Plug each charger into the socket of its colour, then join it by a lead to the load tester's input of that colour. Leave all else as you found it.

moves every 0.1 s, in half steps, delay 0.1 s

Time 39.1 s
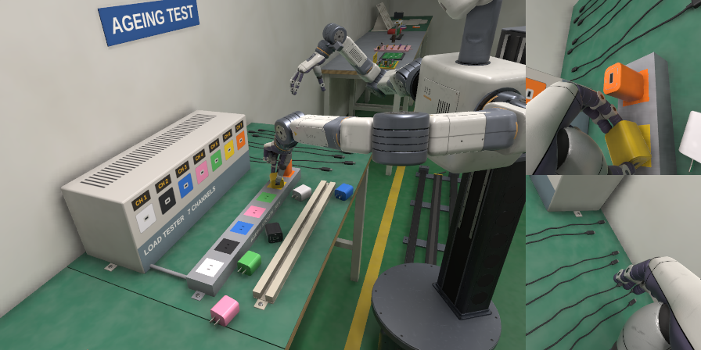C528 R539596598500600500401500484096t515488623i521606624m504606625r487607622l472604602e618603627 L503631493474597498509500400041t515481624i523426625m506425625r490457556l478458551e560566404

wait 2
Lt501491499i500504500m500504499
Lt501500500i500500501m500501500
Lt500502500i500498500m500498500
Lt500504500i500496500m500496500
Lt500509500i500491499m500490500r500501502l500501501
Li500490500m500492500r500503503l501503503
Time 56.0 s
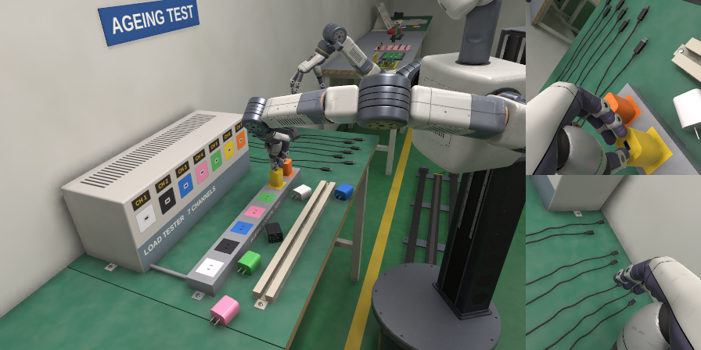C528 R539597599500600500401500484096t515488623i521606624m504606625r487607622l472604602e618603627 L502621493487599509446501416009t515465624i524441625m506441625r490460566l479461559e556556425

L494502501490500484500t501487496i499506499m500506498r500500498l500499498e489536540
L496502502491500488500t502484493i498508497m500508497r500500497l500500497
L497510500l501500497
L500516500497500498500t499510504i501495502m500494503r500500502l500500502e496522505
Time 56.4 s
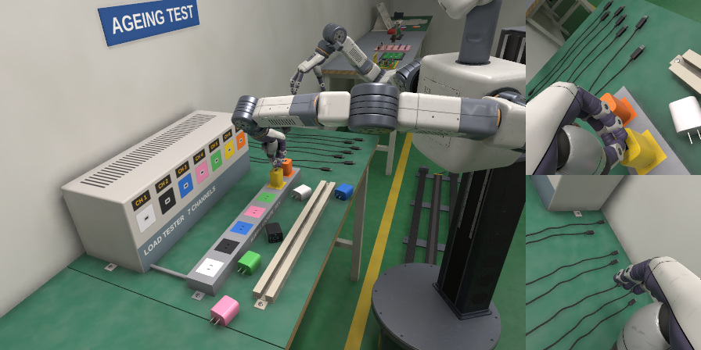C528 R539597599500600500401500484096t515488623i521606624m504606625r487607622l472604602e618603627 L502622493499600501446500416000t516455621i523446624m506447623r490460564l479460557e554562433

L502522501i501495502m500493503r500500502l500500502e498522496
L500524500m500494502l500500503e498526493
L498526499500500500500r500500502
L498534499t500506502i501496501m500498501
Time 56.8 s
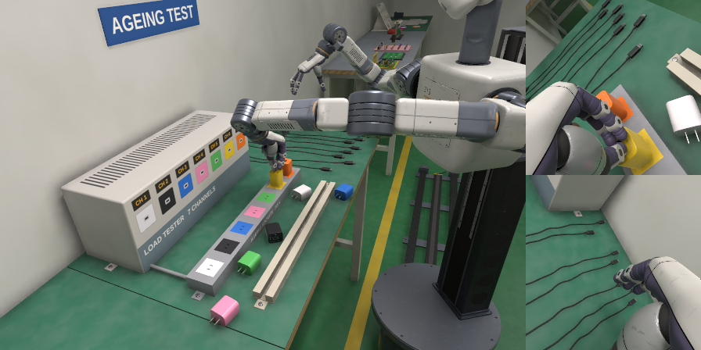C528 R539596599500600500401500484096t515488623i521606624m504606625r487607622l472604602e618603627 L502624493500600500446500416000t515460623i523445624m506444625r490460564l478460558e554565433

L497540500t499507501i501495501m500497501
L498542499t499508501e498526496
L500542500t499509502i501495502m500497501e498526496
L498542499t499509503i501494503e498526496
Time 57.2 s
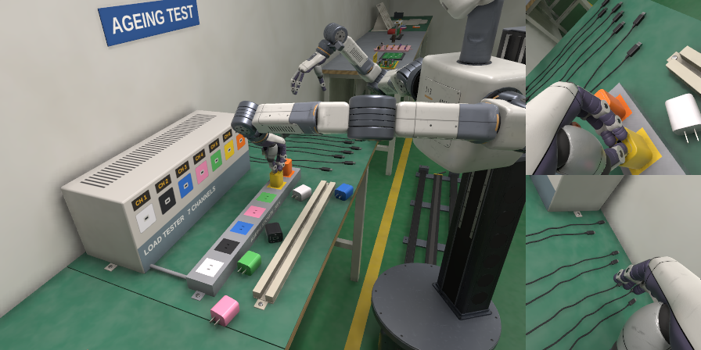C528 R540596599500600500401500484096t515488623i521606624m504606625r487607622l472604602e618603627 L502625493499600501446500416002t516461623i523445624m506443624r490460566l479460559e554568433

Lt500501501i501497501m500500501r500500499
Lt501491497i500501499m500505498r500500497l500500498
Lt502485495i499504498m499508497
L497528498t501489496i499502499m500505498
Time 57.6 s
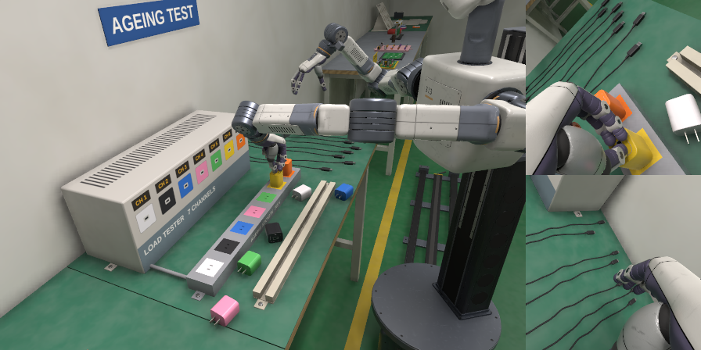C528 R540596599500600500401500484096t515488623i521606624m504606625r487607622l472604602e618603627 L502625493499600501446500416002t515461623i523445624m506443624r490460565l479460559e553568433

L498500499t500503500i500493501m500491501r500500501l501500500e498512493
L500472500498506499500t500521503i502480503m501480503r500500502l500500501e502504494
L501448496499514504500t500527503i502476502m500476502l500500502e500490500
L501446488497524508500m500483501r500500502e502488514
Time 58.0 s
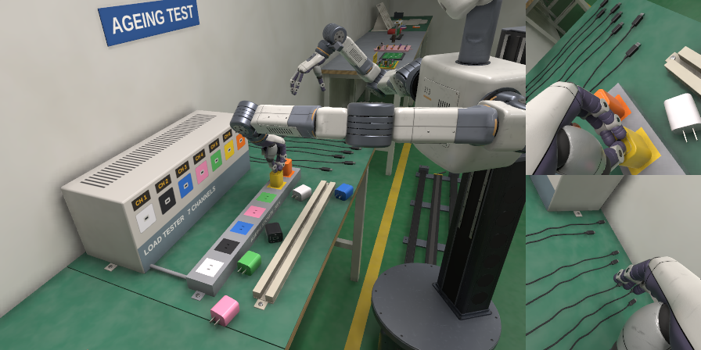C528 R539597599500600500401500484096t515488623i521606624m504606625r487607622l472604602e618603627 L502624493500600500445500417008t515462622i523439625m506439624r490460564l479460558e553570432

L502468484494532511500e500490520
L499488482491538511500t500504500e502492524
L499498482491540511500
L500496480491540511500
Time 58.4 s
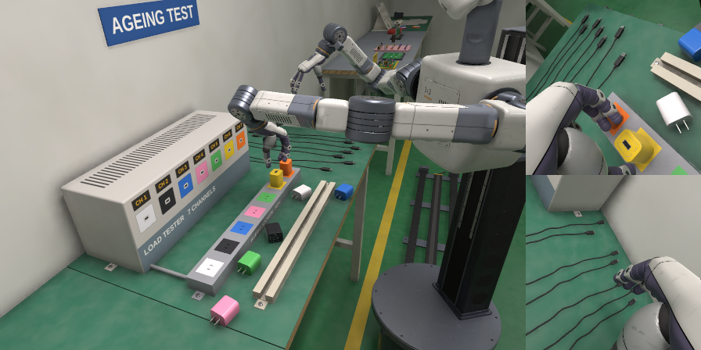C528 R539596599500600500401500484096t515488623i521606624m504606625r487607622l472604602e618603627 L502617490493600497430493429046t515483624i524422625m506422625r490460566l478460559e554567435

L503496480491540511500
L502496481493540512500
L502498481493540512500
L499498479490540513500e501496496
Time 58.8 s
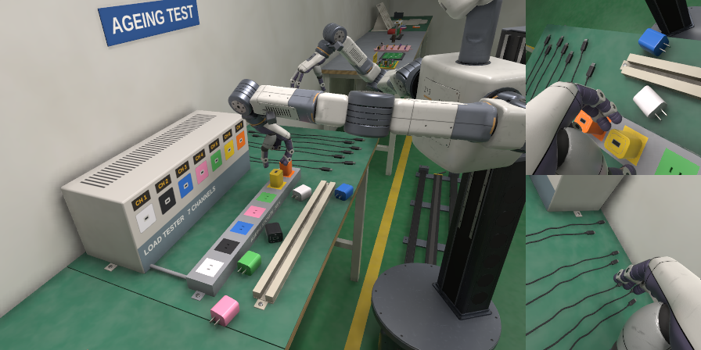C528 R539596599500600500401500484096t515488623i521606624m504606625r487607622l472604602e618603627 L502616486484599495414484451047t515484624i524422625m506422625r490460566l478460559e554565438

L500498477490542513500e499500492
L502498478491540511500e501492488
L502496478491540511500e504482485
L502496478491540511500e504482482
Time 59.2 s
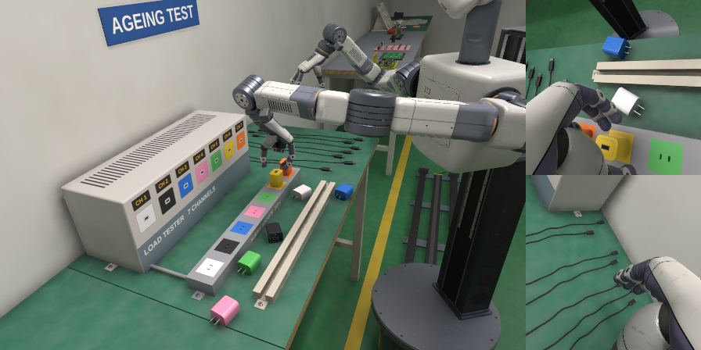C528 R539596599500600500401500484096t515488623i521606624m504606625r487607622l472604602e618603627 L502616482474597495406474478047t515484624i524422625m506422625r490460566l478460559e554564436

L500496480493540512500
L500498480493540512500
L500498477491540511500
L500496477491540511500e504492472
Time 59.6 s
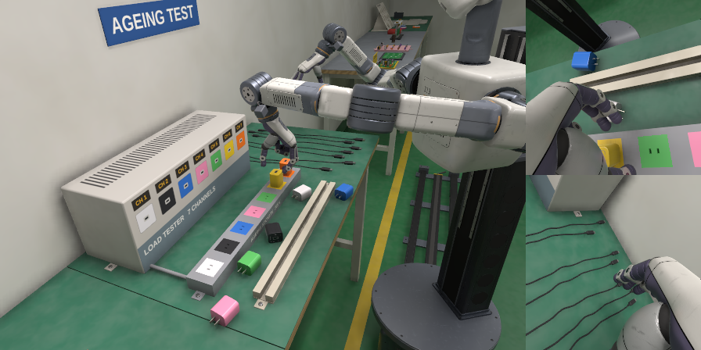C528 R539596599500600500401500484096t515488623i521606624m504606625r487607622l472604602e618603627 L501615478465594498406465505047t515484624i524422625m506422625r490460566l478460559e555560431

L500496477491540511500
L502498478493540512500
L500498477493538512500e505492468
L500498477491540511500e506496467
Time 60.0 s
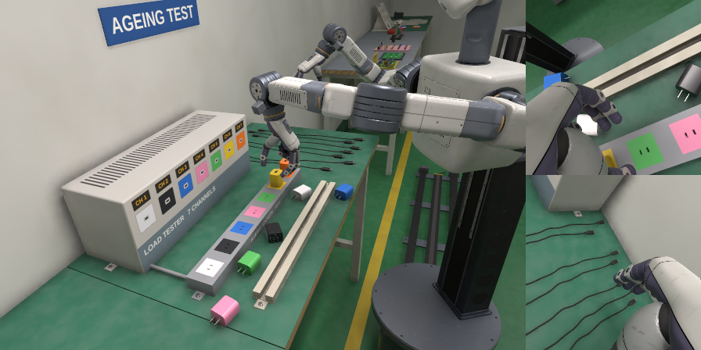C528 R539597599500600500401500484096t515488623i521606624m504606625r487607622l472604602e618603627 L501614474458591504414459532047t515484624i524422625m506422625r490460566l478460559e556558426

L500496477491540511500
L500498477491540511500
L500500477493540512500
L500500477493540512500
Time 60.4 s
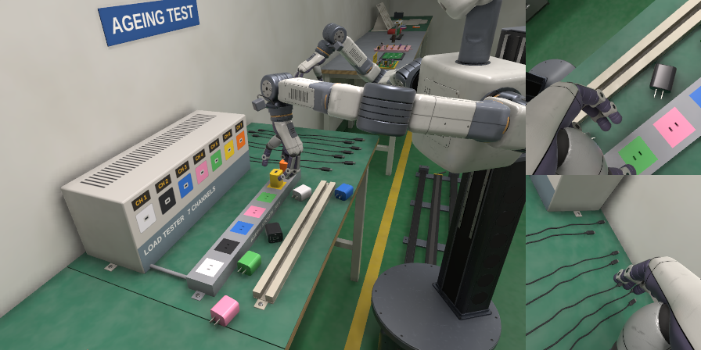C528 R539596599500600500401500484096t515488623i521606624m504606625r487607622l472604602e618603627 L501613469453588511430456556047t515484624i524422625m506422625r490460566l478460559e557557419

L500502477493540512500
L499504479491540511500
L500506477491540511500
L500506477490540513500
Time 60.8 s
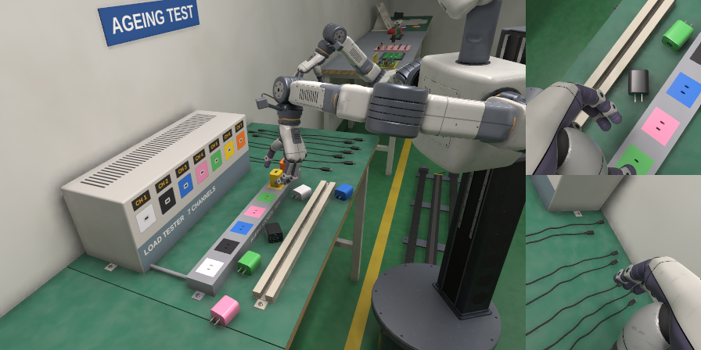C528 R539596599500600500401500484096t515488623i521606624m504606625r487607622l472604602e618603627 L501614465450584520452454574047t515484624i524422625m506422625r490460566l478460559e559555411

L498508476492540514500
L497510478493540512500
L497512478491540511500
L500512477491540511500
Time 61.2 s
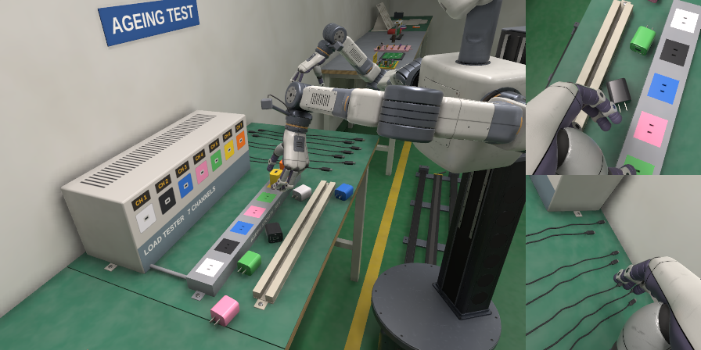C528 R539596599500600500401500484096t515488623i521606624m504606625r487607622l472604602e618603627 L500615461450581529478455587047t515484624i524422625m506422625r490460566l478460559e563554403

L498512476491540511500
L498512476493540512500
L497512478493540512500
L497512478493540512500
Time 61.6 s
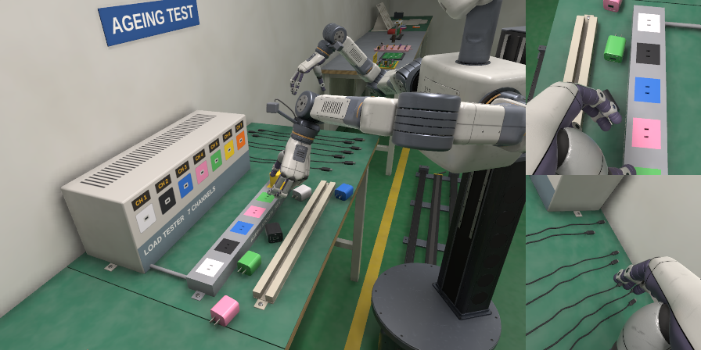C528 R539597599500600500401500484096t515488623i521606624m504606625r487607622l472604602e618603627 L500617457452579538506460591047t515484624i524422625m506422625r490460566l478460559e567555394

L497512478491540511500
L499512479491540511500
L500512477493540512500e530504458
L498512476493540512500
